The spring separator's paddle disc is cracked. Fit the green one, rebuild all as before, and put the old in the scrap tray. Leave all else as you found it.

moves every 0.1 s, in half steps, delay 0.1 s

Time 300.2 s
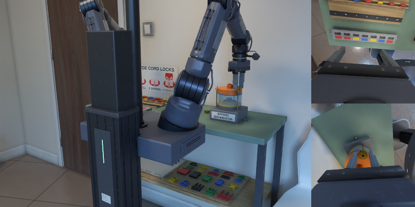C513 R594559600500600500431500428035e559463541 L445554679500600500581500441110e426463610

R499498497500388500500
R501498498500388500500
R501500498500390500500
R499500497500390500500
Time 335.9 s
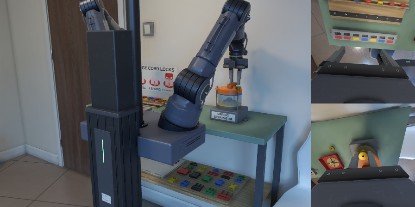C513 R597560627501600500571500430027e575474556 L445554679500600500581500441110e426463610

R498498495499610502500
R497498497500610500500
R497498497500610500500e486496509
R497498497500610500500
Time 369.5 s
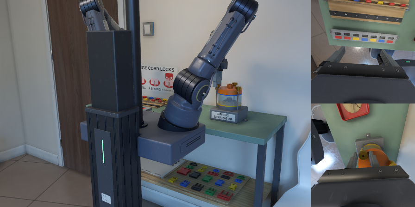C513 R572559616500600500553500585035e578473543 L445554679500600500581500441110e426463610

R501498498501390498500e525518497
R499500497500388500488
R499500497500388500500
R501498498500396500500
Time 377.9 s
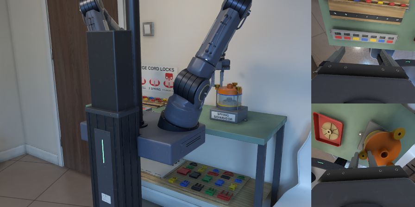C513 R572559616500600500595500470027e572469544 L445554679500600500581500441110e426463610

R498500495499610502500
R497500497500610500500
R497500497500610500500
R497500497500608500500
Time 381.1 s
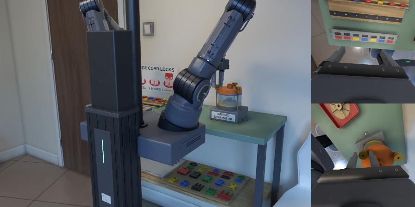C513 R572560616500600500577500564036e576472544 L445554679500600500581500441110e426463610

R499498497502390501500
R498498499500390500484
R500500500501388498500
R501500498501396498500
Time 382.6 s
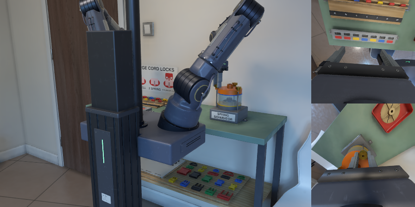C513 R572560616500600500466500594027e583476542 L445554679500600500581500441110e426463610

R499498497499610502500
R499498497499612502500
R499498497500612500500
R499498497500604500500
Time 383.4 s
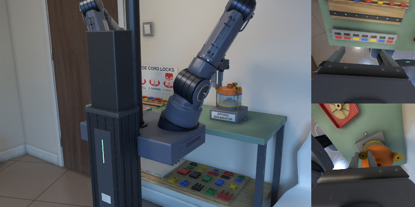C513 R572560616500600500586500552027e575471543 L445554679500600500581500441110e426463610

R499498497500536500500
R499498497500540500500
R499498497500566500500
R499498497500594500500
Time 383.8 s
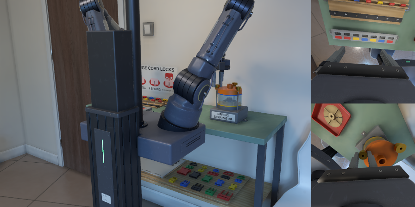C513 R572560616500600500597500525027e574470544 L445554679500600500581500441110e426463610

R499498497500608500500e490494503
R499498497502606501500
R499498497502580501500
R499498497500550500500
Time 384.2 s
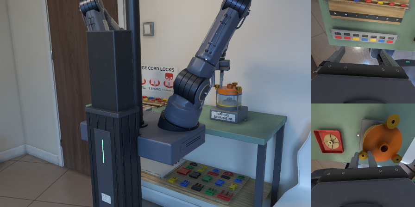C513 R572560616500600500587500452027e571469544 L445554679500600500581500441110e426463610

R499498497499540502500
R499498497499538502500
R499498497500536500500
R499498497502540501500
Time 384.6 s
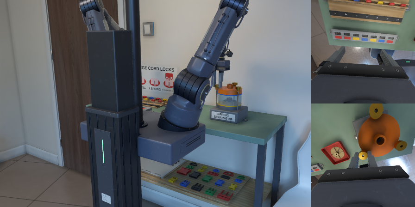C513 R572560616500600500566500425027e570468545 L445554679500600500581500441110e426463610

R499498497502566501500
R499498497500594500500
R499498497500608500500
R499498497500612500500
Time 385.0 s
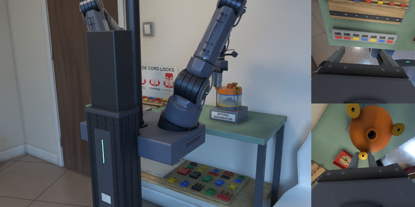C513 R572560616500600500522500403027e567467545 L445554679500600500581500441110e426463610

R499498497500614500500
R499498497500466500500
hold
hold
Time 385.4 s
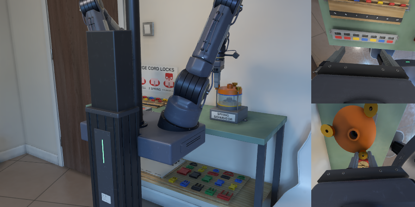C513 R572560616500600500474500403027e565466546 L445554679500600500581500441110e426463610

hold
hold
R501500498500518500500
R501500498500536500500
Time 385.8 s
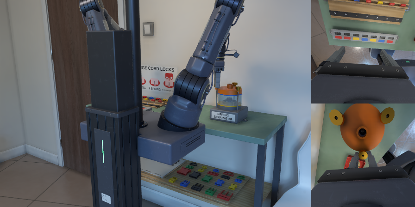C513 R572560616500600500496500400027e566467546 L445554679500600500581500441110e426463610

R501500498500528500500
hold
hold
R501500498500504500515
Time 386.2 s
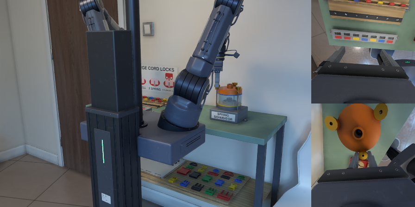C513 R572560616500600500480500402027e565466546 L445554679500600500581500441110e426463610

hold
hold
hold
R499498497
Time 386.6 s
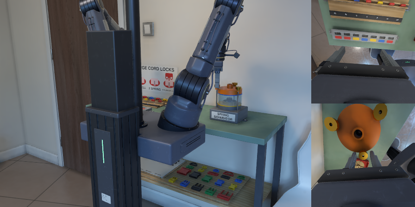C513 R572560616500600500479500402042e565466546 L445554679500600500581500441110e426463610

hold
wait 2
R499470497500498500500
R500440496500496500500
R496424488502494501500
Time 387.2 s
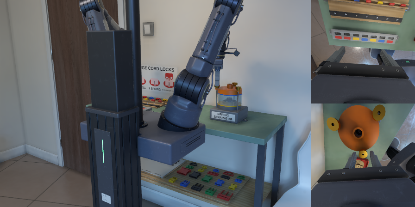C513 R572556616500600500479500402042e565466545 L445554679500600500581500441110e426463610

R488424476500492500528
R478432451500492500500
R467448425500492500500
R461464408500492500500
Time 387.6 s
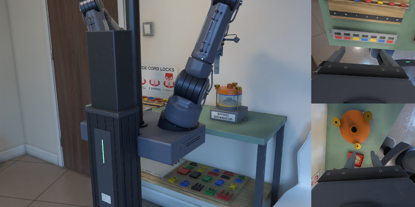C513 R568540608500600500485500401053e561463535 L445554679500600500581500441110e426463610

R461474408500492500500
R466482422
R474488440498496499500
R485494466
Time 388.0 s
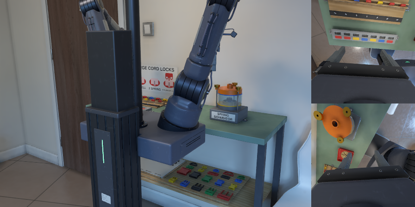C513 R561535591500600501489501401070e553463515 L445553679500600500581500441110e426463610

R496498488
R501498498499500502500
hold
hold
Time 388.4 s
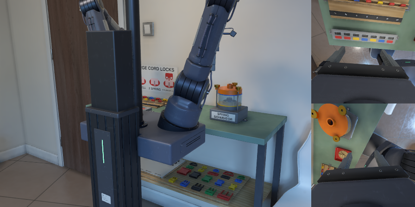C513 R560534588500600500490500400070e552463511 L445554679500600500581500441110e426463610

R499500497
hold
hold
hold
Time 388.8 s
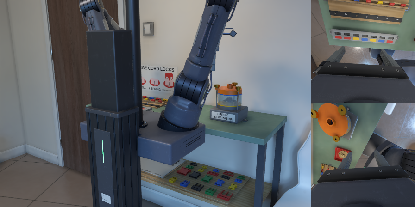C513 R559535588500600500490500400070e552463511 L445554679500600500581500441110e426463610

hold
hold
hold
hold
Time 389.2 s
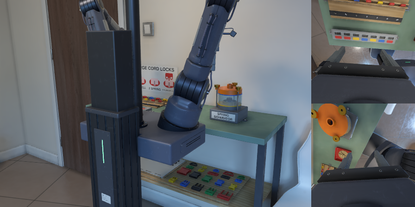C513 R560535588500600500490500400070e552463511 L445554679500600500581500441110e426463610

done
